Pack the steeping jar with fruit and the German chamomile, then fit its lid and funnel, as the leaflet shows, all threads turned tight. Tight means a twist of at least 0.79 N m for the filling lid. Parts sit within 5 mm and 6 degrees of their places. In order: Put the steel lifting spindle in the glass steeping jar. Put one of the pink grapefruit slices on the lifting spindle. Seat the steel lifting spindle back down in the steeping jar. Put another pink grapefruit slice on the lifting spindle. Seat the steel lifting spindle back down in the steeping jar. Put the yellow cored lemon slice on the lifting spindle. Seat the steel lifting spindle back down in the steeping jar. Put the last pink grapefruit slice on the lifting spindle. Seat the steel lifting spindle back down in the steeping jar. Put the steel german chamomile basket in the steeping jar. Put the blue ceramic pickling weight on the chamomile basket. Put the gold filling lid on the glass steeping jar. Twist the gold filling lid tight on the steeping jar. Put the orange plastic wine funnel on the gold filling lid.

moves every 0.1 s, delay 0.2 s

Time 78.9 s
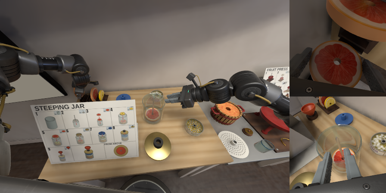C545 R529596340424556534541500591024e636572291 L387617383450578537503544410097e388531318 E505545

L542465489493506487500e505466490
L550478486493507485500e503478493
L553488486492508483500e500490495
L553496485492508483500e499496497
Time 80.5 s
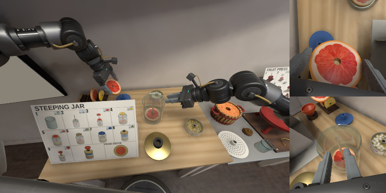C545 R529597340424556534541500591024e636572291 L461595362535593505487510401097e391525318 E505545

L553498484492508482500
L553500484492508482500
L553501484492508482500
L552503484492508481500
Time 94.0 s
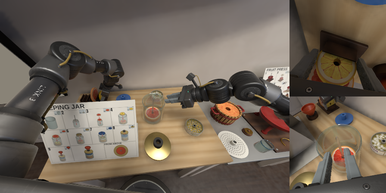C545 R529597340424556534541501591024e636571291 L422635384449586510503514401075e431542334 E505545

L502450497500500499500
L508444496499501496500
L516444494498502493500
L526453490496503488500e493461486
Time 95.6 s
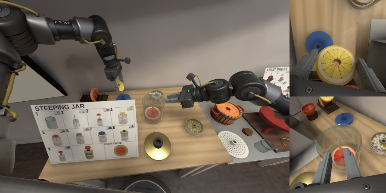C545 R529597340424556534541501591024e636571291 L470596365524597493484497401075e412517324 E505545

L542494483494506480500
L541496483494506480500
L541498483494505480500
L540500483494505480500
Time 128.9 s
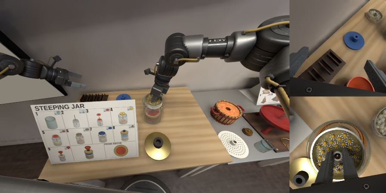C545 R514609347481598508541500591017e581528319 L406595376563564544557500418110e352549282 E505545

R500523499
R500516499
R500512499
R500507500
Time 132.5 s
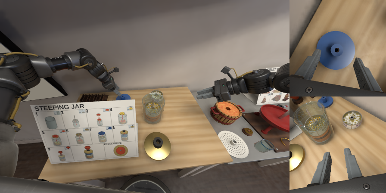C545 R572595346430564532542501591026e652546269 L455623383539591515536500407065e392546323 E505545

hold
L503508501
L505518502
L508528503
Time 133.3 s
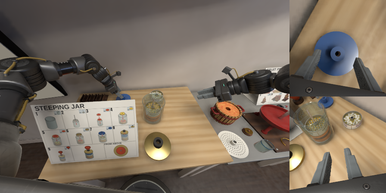C545 R572595346430564532542501591026e652546269 L459633384539591515536500407065e396553326 E505545

L504513501
L502508501
L501503500
hold
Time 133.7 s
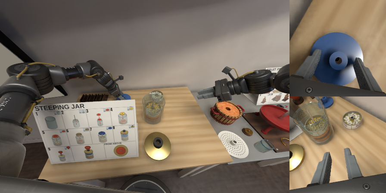C545 R571595346430564532542501591026e652546269 L460640385539591515536500407065e399557327 E505545

hold
hold
L500500500500500500460
L500500500500500500460
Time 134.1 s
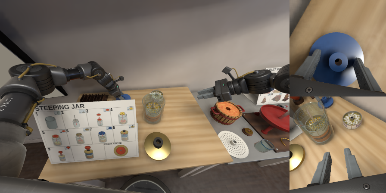C545 R571595346430564532542501591026e652546269 L461640385539591515536500407065e399557327 E505545

L500500500500500500460
L500500500500500500460
L500500500500500500461
hold
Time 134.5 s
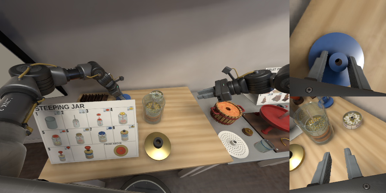C545 R571595346430564532542501591026e652546269 L461640385539591515536500407032e399557327 E505545

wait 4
L500489500
L500476499
L504458498500501500500
L507449494
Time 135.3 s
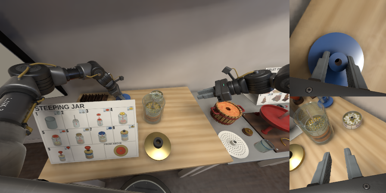C545 R572595346430564532542501591026e653546268 L461637384539591515536500407032e398555326 E505545

L515443490500502500500
L520446486500503500500e503467498
L526452482500504500500e507469499
L530458479500505499500e510473500
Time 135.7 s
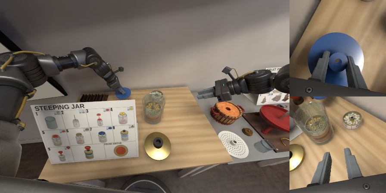C545 R572595346430564532542501591026e652546269 L465617381539591514534500406032e398543326 E505545

L530466479500505499500
L528474481500504500500
L530478479500504500500
L535477476500505500500
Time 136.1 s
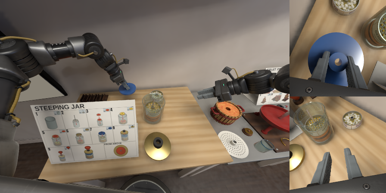C545 R571595346430564532542501591026e652546269 L476604374540591512528500404032e401535326 E505545

L540479472500506500500
L542481470500506500500
L544486469500506500500
L543491470500506500500
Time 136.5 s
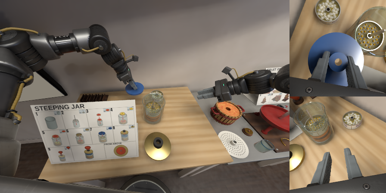C545 R571595346430564532542501591026e652546269 L491596364541591509522500402032e409530327 E505545

L542498470500506500500
L540502472500506499500
L534505475499505499500
L527505481500504499500
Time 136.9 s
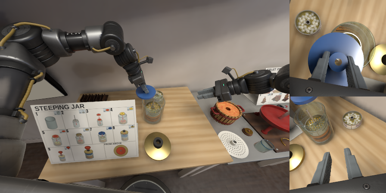C545 R571595346430564532542501591026e652546269 L509595351541591505513500401032e420528330 E505545

L515503489500502500500
hold
hold
hold
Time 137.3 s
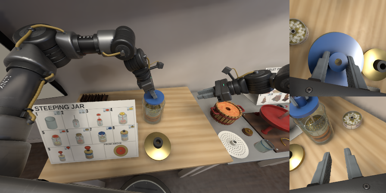C545 R571595346430564532542501591026e652546269 L515596347541591504510500401032e426529331 E505545

hold
L500506499
L500513499
L499518499
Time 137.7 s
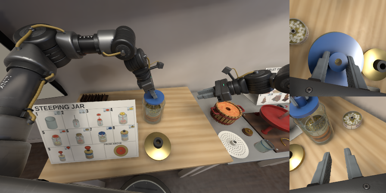C545 R571595346430564532542501591026e652546269 L515598347542591504510500401032e426530331 E505545

L499520500
L499526500e499515503
L500532499e500520504
L500529499e500517503
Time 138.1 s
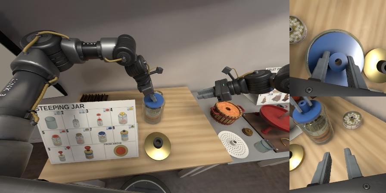C545 R572595346430564532542501591026e652546269 L515605347542591504510500401032e426535332 E505545

L500523500
L499516500
L499512499
hold
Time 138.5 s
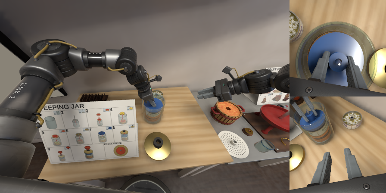C545 R571595346430564532542501591026e652546269 L515615347542591504510500401032e427541333 E505545

L500501500
hold
hold
L500501500500500500512
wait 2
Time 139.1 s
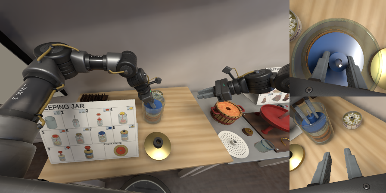C545 R571595346430564532542501591026e652546269 L515617347542591504510500401032e427542334 E505545

hold
hold
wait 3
L498488499500500500531
L495475499
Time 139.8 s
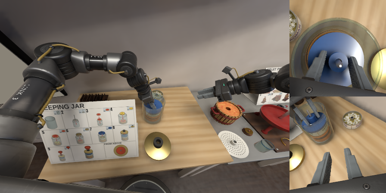C545 R571595346430564532542501591026e652546269 L515617347542591504510500401044e427542334 E505545

L493459499
L491452498
L492451497500499500500
L494459494499497501500
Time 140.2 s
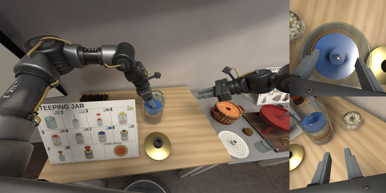C545 R571595346430564532542501591026e652546269 L513604347542591504510500401075e424534332 E505545

L499473486498493504500
L503483478497489506500
L506492469496486508500
L506496464495483509500
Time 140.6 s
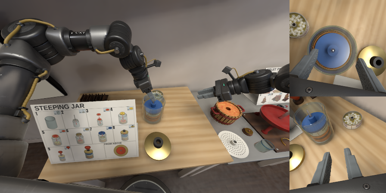C545 R572595346430564532542501591026e653546269 L512592342538592506519498402075e425524329 E505545

L506502461495482509500e532480495
L506508461495482509500e534476492
L506515461495482509500e537482493
L506521461495482510500
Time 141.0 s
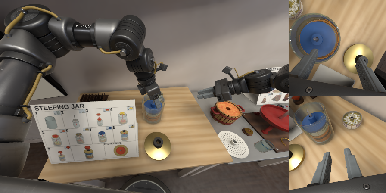C545 R571595346430564532542501591026e652546269 L514593326524597507544496410075e436517327 E505545

L506528461494482510500e543500496
L506533462494482509500e544502494
L505538462495483509500e544510495
L505540463496484508500e544520497
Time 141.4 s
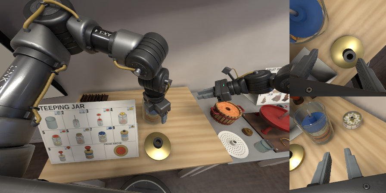C545 R571595346430564532542501591026e652546269 L516603313511599504563496422075e452516326 E505545

L505537469496486507500
L504529478497489505500
L502517487498494503500
hold
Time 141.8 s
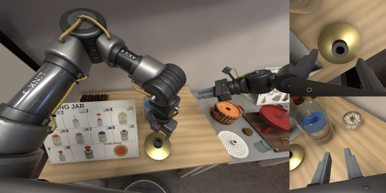C545 R571595346430564532542501591026e652546269 L518618300500600500577500437075e467524325 E505545

L499500499
L499500500
hold
hold
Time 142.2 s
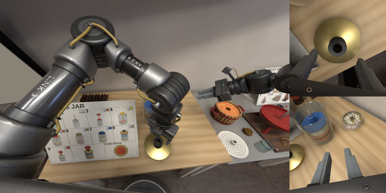C545 R572595346430564532542501591026e652546269 L519618299500600500578500437075e469525325 E505545

L500509500
L499520500
L499530499
L499533499
L500531499
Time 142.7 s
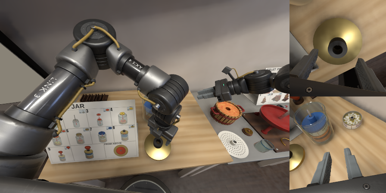C545 R572595346430564532542501591026e652546269 L518625300500600500578500437075e470530326 E505545

L500525500
L500519500
L499514500
L499508500
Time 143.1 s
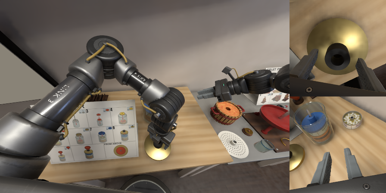C545 R571595346430564532542501591026e652546269 L518635299500600500578500437075e472539327 E505545

hold
hold
hold
L500500500500500500460
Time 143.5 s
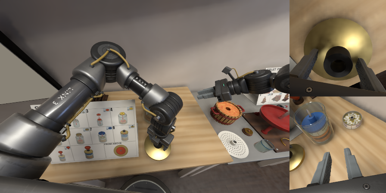C545 R571595346430564532542501591026e652546269 L518637299500600500578500437075e472540327 E505545

L500500500500500500460
L500500500500500500460
L500500500500500500460
L500500500500500500490
L500500500500500500490
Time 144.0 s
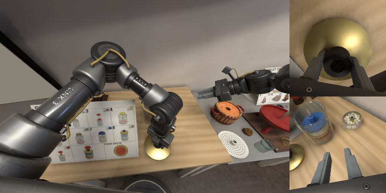C545 R571595346430564532542501591026e652546269 L518637299500600500578500437046e472540327 E505545

L500500500500500500490
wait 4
L500488500
L500475500
L499460501500499500500
L499451502500498500500e489460494
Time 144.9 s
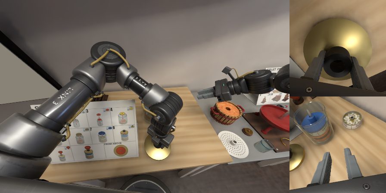C545 R571595346430564532542501591026e652546269 L518635299500600500578500437046e471537327 E505545

L499444505500497500500e486455492
L500442508500495500500e484455490
L499444512500492500500e481458489
L498446517500489500500e481453484
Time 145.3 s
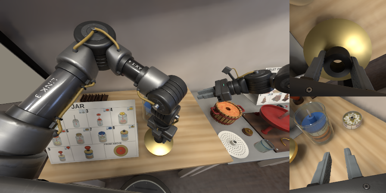C545 R571595346430564532542501591026e652546269 L518613301500600500580500440046e466521324 E505545

L497451524499486500500e481458484
L497459529499483500500
L497472529500482500500
L497483528500483500500
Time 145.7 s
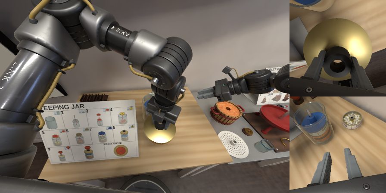C545 R571595346430564532542501591026e652546269 L517596308500600500588499453046e458506319 E505545

L498492524500485501500e497493496
L498495523500486500500e498491494
L498497525501485500500e499494496
L497498529501482500500e498501501
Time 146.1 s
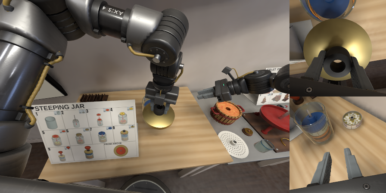C545 R572595346430564532542501591026e652546268 L516589319500600499597500476046e456503317 E505545

L496501531500480500500e500506505
L497504532500480500500
L497506532501480500500
L497507531501480500500
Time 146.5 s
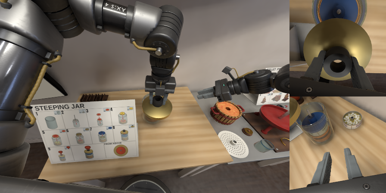C545 R571595346430564532542501591026e652546269 L515589331500600499600500501046e456504319 E505545

L497508529501481500500
L497509528500482500500
L498509522500486500500
L498507516500489500500e504503500
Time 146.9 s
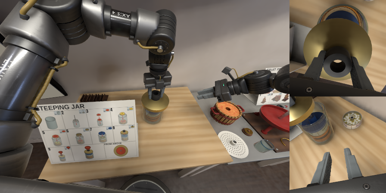C545 R571595346430564532542501591026e652546269 L514592342500600500597500524046e457509321 E505545

L499503508e503499498
L499500503501498500500
hold
hold
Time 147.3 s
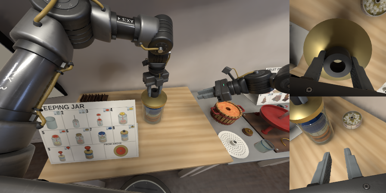C545 R571595346430564532542501591026e652546269 L514594347500600500593500536046e458510321 E505545

hold
R490506498501500503540 L500506499
R478513496503500506540 L501511499
R464521494505500510540 L500515500
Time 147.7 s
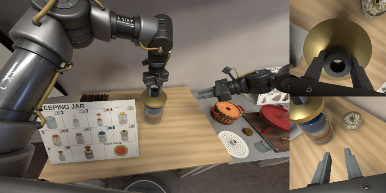C545 R571595346430563532542501591026e652547269 L514595347500600500593499536046e458510322 E505545

R455526493506499513540 L500515501
R449530491507499515540 L500513500
R449530491507500515540e490536515 L500510500500503500500
R449529490507500515531 L500505500500520500500
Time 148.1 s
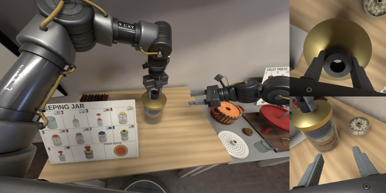C545 R557604344422552535541501591072e651558272 L514600347500600500593500536046e458514323 E505545

R452527491507500515500 L500503499500539500500
R460524493506500512500 L500503499500552500500
R471517495504500509500 L500503499500555500500
R485508497503500505500 L500503499500556500500e507487491
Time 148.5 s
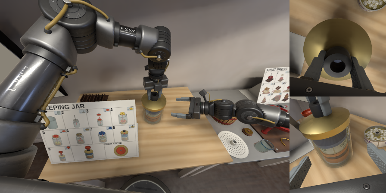C545 R538615340414533538541501591110e645573278 L514602348500600500600500504046e459512323 E505545

R494504499 L500503499500556500500
L500503499500556500500
L500503499500556500500
L500503499500556500500
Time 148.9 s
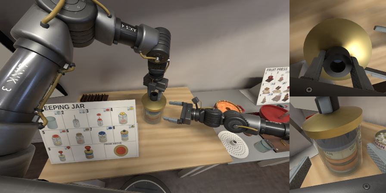C545 R532618339412526539541500591110e643578279 L514602348500600500577500437046e461507319 E505545

L500503499500556500500e505496496
L500503499500555500500e501502501
L500503499500556500500
L500503499500556500500e501502501
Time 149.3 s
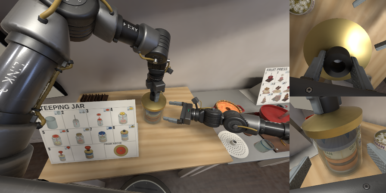C545 R532618339412526539541500591110e643578279 L514602348500600500515500401046e463505317 E505545

L500503499500556500500e500503502
L500503499500555500500
L500503499500555500500e501500500
L500503498500556500500e501500500
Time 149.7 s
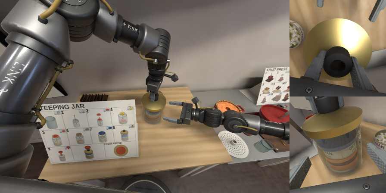C545 R532618339412526539541500591110e643578279 L514602348500600500445500416046e463505317 E505545

L500503499500552500500
L500503499500536500500
hold
hold
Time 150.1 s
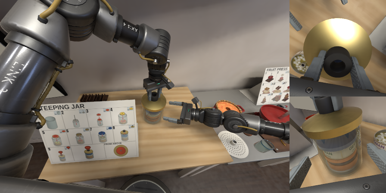C545 R532618339412526539541500591110e644578279 L514602347500600500403500475046e464504316 E505545

hold
L500503499500501500514
hold
hold
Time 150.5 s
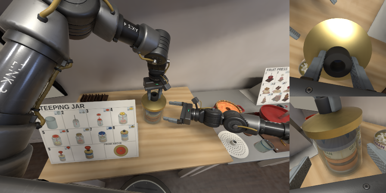C545 R532618339412526539541500591110e643578279 L514602347500600500403500477046e464504316 E505545

hold
hold
hold
L499500500500488500500
L500499500500466500500
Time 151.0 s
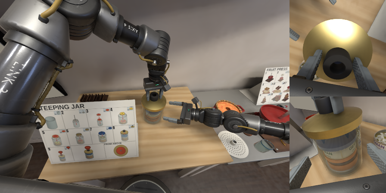C545 R532618339412526539541500591110e643578279 L514603347500600500402500478060e464504316 E505545

L500498500500447500500
L500498500500440500500
L499499500500439500500
L499500500500439500500
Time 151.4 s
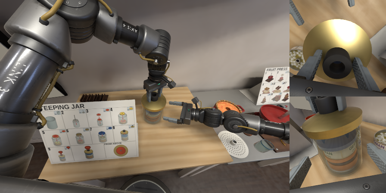C545 R532618339412526539541500591110e643578279 L514602347500600500431500428060e462507319 E505545

L500499500500439500500
L500499500500439500500
L500500500500439500500
L500500500500439501500
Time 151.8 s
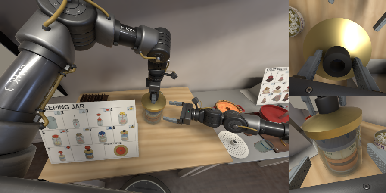C545 R532618339412526539541500591110e643578279 L514602347500600500515500401060e459513323 E505545

L500500500500439501500e500507503
L500500499500439500500e500502501
L500500499500439500500e499498499
L500500500500439500500
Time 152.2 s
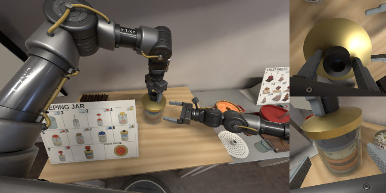C545 R532618339412526539541500591110e643578279 L514602347500600500577500436060e458516324 E505545

L500500500500440500500e500500500
L500501500500439500500e500499500
L499500500500439500500e500497499
L500500499500439500500e500498499
